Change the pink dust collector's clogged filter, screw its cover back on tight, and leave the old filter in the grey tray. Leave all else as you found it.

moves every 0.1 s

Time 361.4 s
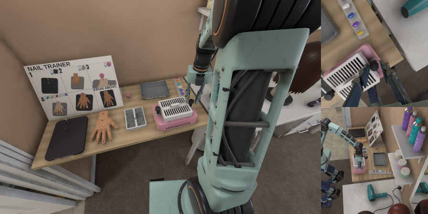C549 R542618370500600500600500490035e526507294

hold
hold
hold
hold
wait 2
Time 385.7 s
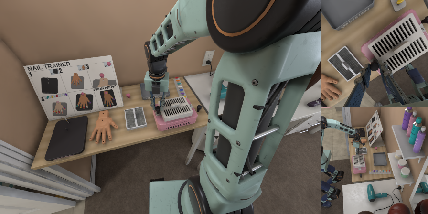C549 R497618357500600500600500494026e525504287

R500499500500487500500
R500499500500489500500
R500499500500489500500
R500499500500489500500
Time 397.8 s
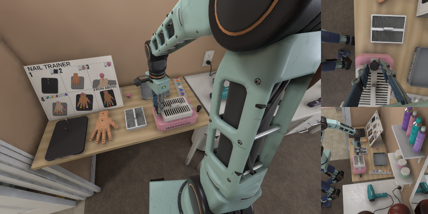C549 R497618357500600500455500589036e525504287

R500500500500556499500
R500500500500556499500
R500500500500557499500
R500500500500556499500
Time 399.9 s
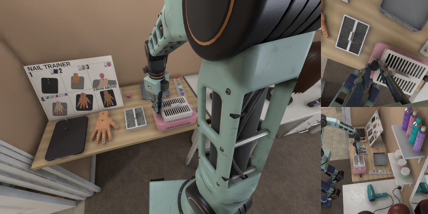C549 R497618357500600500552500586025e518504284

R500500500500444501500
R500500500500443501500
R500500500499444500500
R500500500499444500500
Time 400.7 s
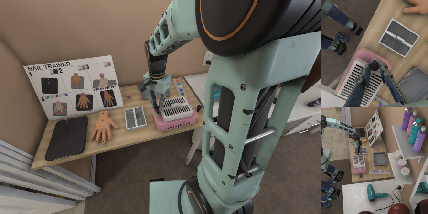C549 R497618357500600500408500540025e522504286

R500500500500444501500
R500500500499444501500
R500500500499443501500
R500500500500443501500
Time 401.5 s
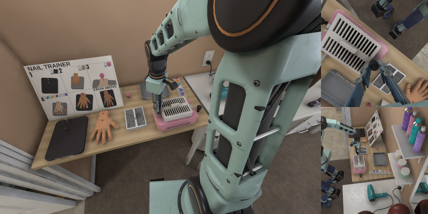C549 R497618357500600500472500404025e525504287

R500500500500444500500
R500500500500443500500
R500500500499443500500
R500500500499443500500
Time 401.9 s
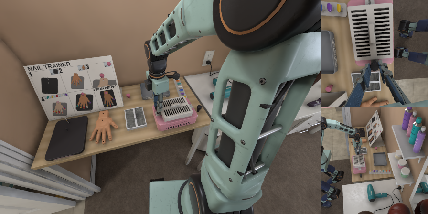C549 R497618357500600500554500416025e527504288

R500500500500444501500
R500500500500444501500
R500499500500445500500
R500499500500457500500e500500499
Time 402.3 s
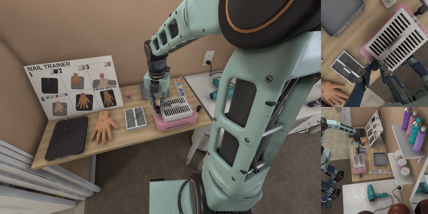C549 R497618357500600500599500483025e529504288

R500499500500471501500
R500499500500478501500
R500499500500479501500
R500499500500479500500e507501503
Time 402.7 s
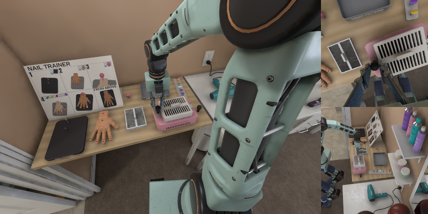C549 R497618357500600500598500522025e529504288

R500499500500481500500e518503508
R500500500499484500500e528505513
R500499500500486501500e532507515
R500499500500488501500e530508513
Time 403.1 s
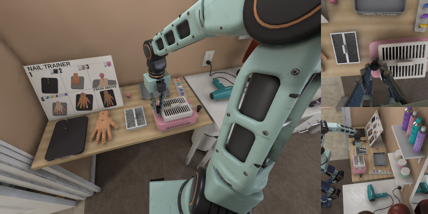C549 R497617357500600500589500546025e539506293

R500499500500493501500
hold
hold
hold
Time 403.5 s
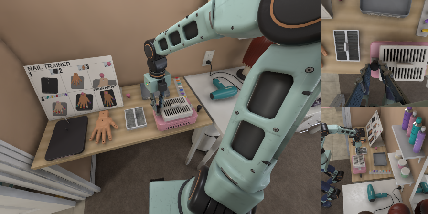C549 R497617357500600500586501552025e543507294

R500492500500502500500e504500499
R499483501500505499500e506499497
R497476508500510499500e502500499
R494475517500515500500
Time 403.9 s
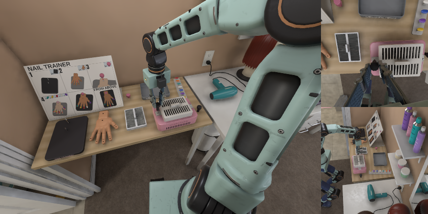C548 R496611359500600500589500545025e544507294

R490484529500517500500
R487496538500517500500
R484511542500517500500
R485521541500517500500
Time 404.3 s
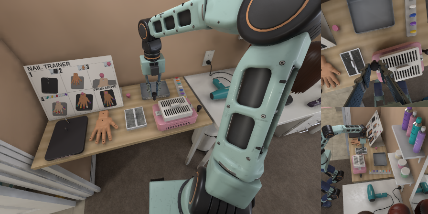C549 R491608373500600499598500521025e542514307

R486531537501517500500
R489537532502518500500
R492541523502517500500
R494541515501516500500
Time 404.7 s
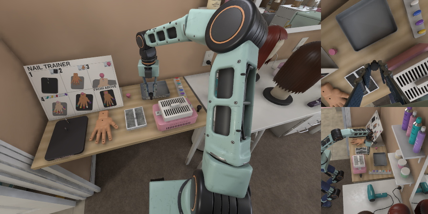C549 R486623387500600499600500495025e537525322

R497534508501515500500
R499523502501512500500
R500512499501507500500
hold
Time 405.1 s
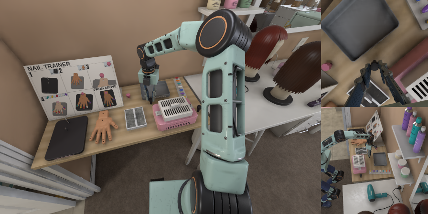C549 R485634389500600500597499477025e534529326

hold
hold
hold
R500502500
R500504500
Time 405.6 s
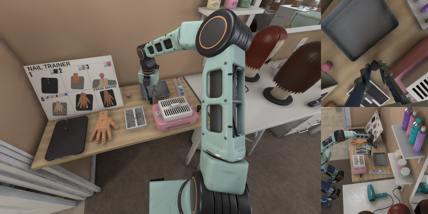C549 R485634389500600500597500477025e534529326

R500505500
R500504500
R500504500
R500505500
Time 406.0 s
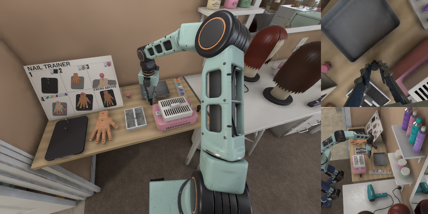C549 R485636389500600500597500477025e534529327

R500500500
hold
hold
hold
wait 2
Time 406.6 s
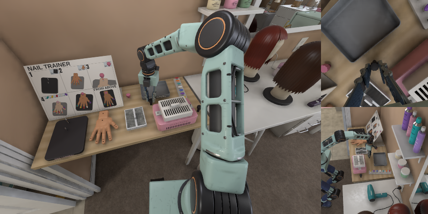C549 R485636389500600500597500477025e534529327

R500500500500500500517
hold
hold
hold
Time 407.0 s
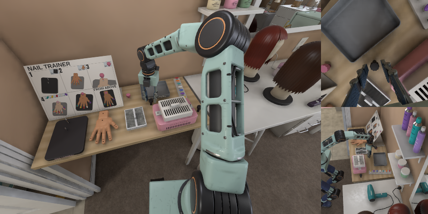C549 R485636389500600500597500477043e534529327

hold
hold
R501491500500501501494
R501480500500504501500
R504467497500512500500
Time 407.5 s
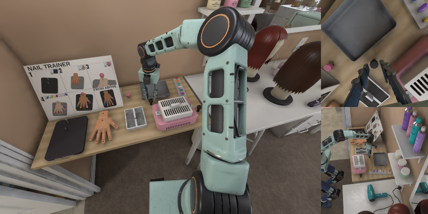C549 R486630389499600500596500472037e535528325

R508460494500519500500
R517459488500523500500
R524464482499523500500
R530471478499523499500
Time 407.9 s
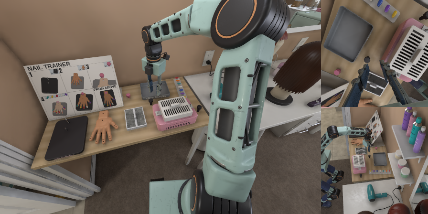C549 R494614383499600500581501442037e537517313

R534477475499523499500
R537485473499522500500
R538491472499522500500
R537498472499523499500
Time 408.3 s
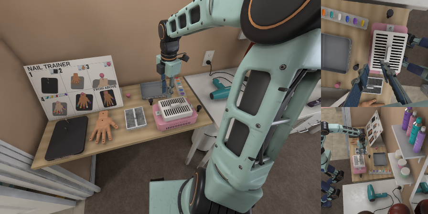C549 R510608371499600501557501418037e539507296

R534503475499523499500
R525507482499522500500
R515509489499521500500
R506507495499513499500
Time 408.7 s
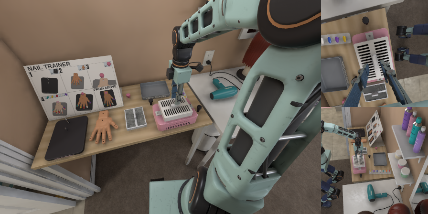C549 R519611364499600500528500404037e538504286

R502503499
hold
hold
R500508499
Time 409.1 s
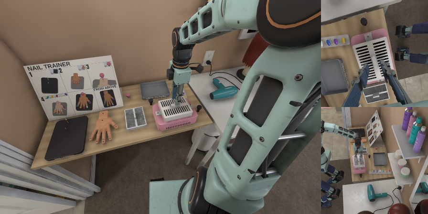C549 R520611364500600500527500404037e538504286

R500516499
R500519499
R500516500
R500509500
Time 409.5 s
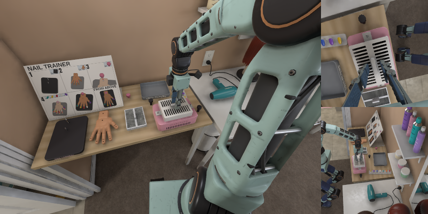C549 R520619363500600500527500404037e539505290

R500503500
hold
R500500500500500500464
hold
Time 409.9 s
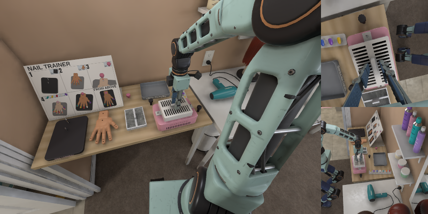C549 R520619363500600500527500404029e539505290

hold
hold
hold
hold
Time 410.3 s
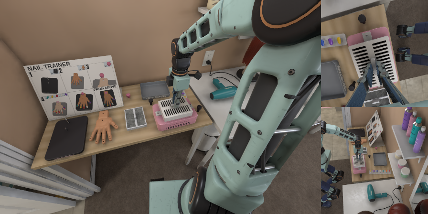C549 R520619363500600500527500404012e539505290

hold
hold
R500491500
R501483500
R504478500
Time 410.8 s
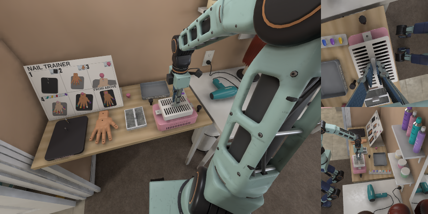C549 R520615363500600500527500404012e539505288

R511477501
R526479501
R542484502
R551491502
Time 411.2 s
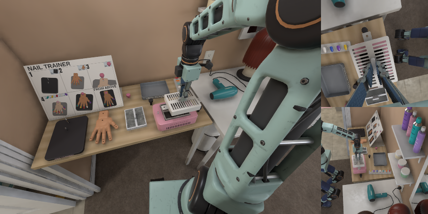C549 R531607364500600500527500404012e539503283

R554495503
R555499502
R554502502
R554505503
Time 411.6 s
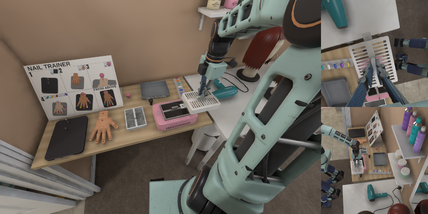C549 R554606365499600500527500404012e544504284

R554507502
R553509502
R553510502
R553513503
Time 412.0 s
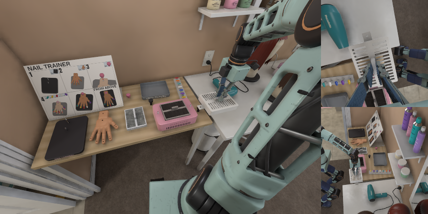C549 R578610365500600499527499404012e553507288

R551516503501500500500
R550521502e530515511
R547525501
R538532502
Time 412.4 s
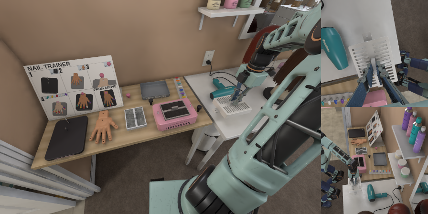C549 R599619366499600500527500404012e566514294

R528536502
R514533501
R504524500
R499512500
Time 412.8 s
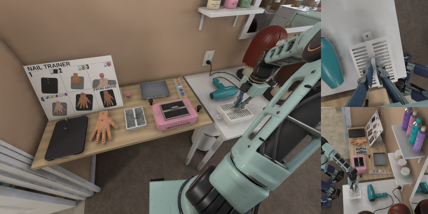C549 R607632366500600500527500404012e573520298

hold
hold
hold
R500500500
R500502500
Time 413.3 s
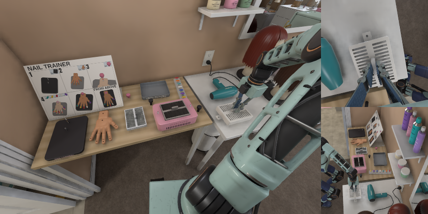C549 R607633366500600500527500404012e573520299

R500504500
R500504500
R500504500
R500504500
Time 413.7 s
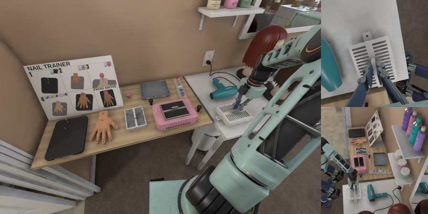C549 R607635366500600500527500404012e573520299

R500504500
R500504500
R500505500500501500500
R500505500
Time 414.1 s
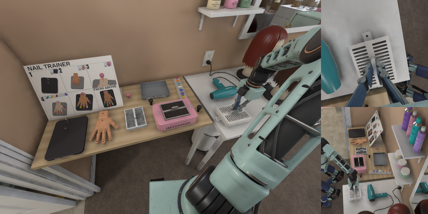C549 R607637366500600500527500404012e574521300

R500504500
R500500500
hold
hold
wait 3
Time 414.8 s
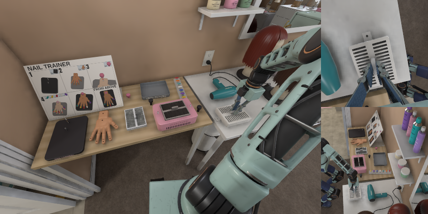C549 R607638366500600500526500404012e574521300

R500500500500500500524
hold
hold
hold
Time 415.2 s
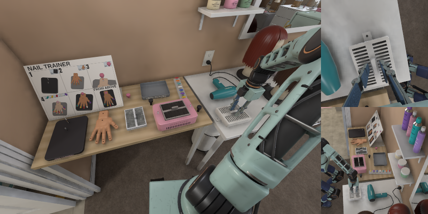C549 R607638366500600500526500404036e574521300

hold
hold
R499490500
R496479500
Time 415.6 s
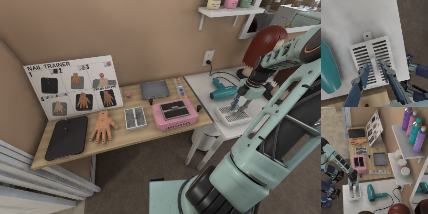C549 R607635366500600500526500404036e573521300

R486471499
R474470499
R461473498
R455478498
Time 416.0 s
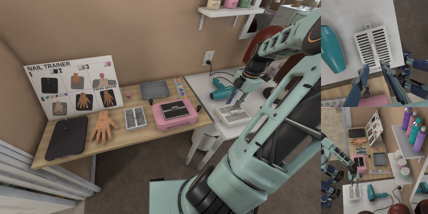C549 R594623366500600500526500404036e565514295

R451482498
R450485498
R450488498
R450490498
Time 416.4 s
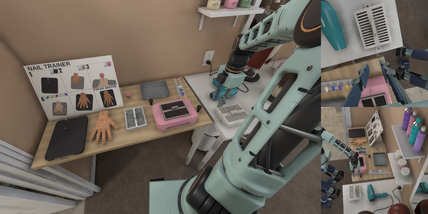C549 R572617365500600501526500404036e554508290

R449491498
R448492497
R448494498
R449496498
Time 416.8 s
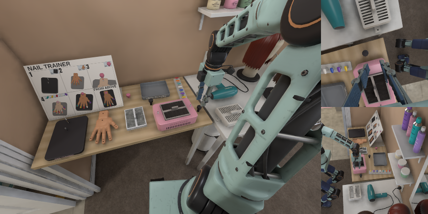C549 R550614365500600501526500404036e545505286

R449497498
R449499498
R450502498
R454505498
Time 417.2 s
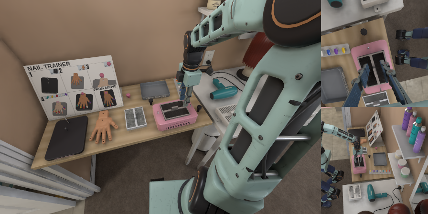C549 R528614364500600500526500403036e540504286

R466508498
R479510499
R491507500
hold
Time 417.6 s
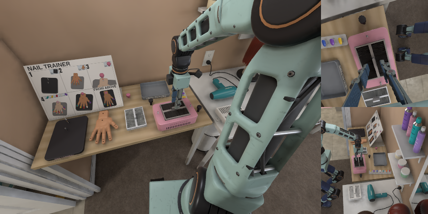C549 R519617363500600500526500404036e538505289

R500500500
hold
R500501500
R500508500
R499516500
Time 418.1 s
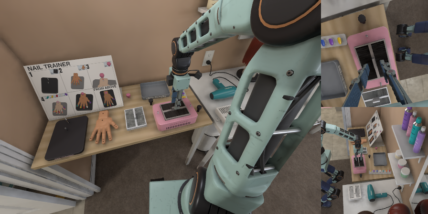C548 R519619363500600500526500403036e538505289

R499518501
R500516500
R500510500500499500500
hold
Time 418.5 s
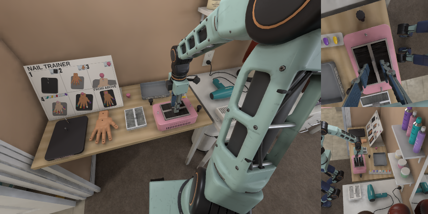C549 R519625363500600500527500404036e539507293

hold
R500499500500500500464
hold
hold
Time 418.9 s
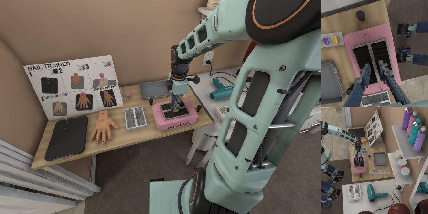C549 R519625363500600500527500404021e539507293

hold
hold
hold
hold
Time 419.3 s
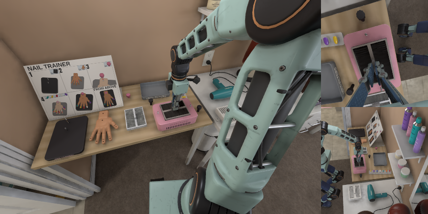C549 R519625363500600500527500404007e539507293

hold
R500491500
R499482502500501499500
R495475511500502499500
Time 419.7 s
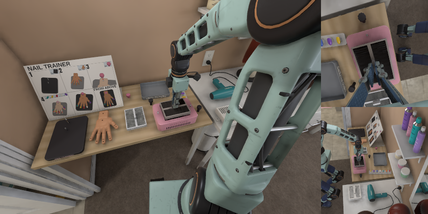C548 R519620364500600500526500403007e539506292

R488474523500502500500
R482480536
R478490545500502500500
R476499550500502500500
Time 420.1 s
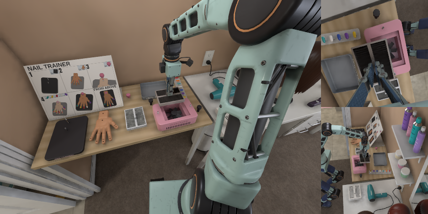C549 R511612381500600499523499403007e538510301

R475504550501502500500
R474507549
R475510549501502501500
R476515548501502501500
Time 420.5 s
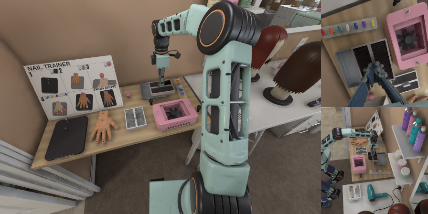C549 R500616402500600498521499402007e533524322

R476518547501502500500
R477522545502502500500
R480525541
R487524528502501500500
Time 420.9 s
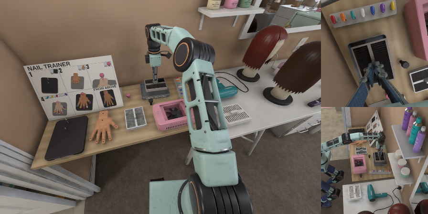C549 R491625420500600499519499402007e523545338

R492521515501501500500
R497511506
R500504502
hold
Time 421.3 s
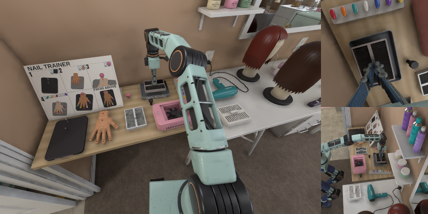C549 R490630423500600500518500402007e520552341

hold
R500504496
R500509492500499500500
R500515493
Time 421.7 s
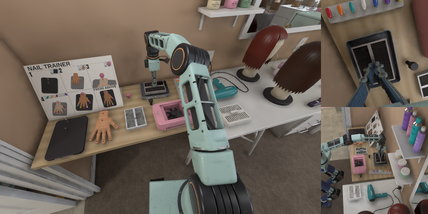C549 R490632421500600500519500402007e521550340

R500518497
R500515500
R500508500
R500503500
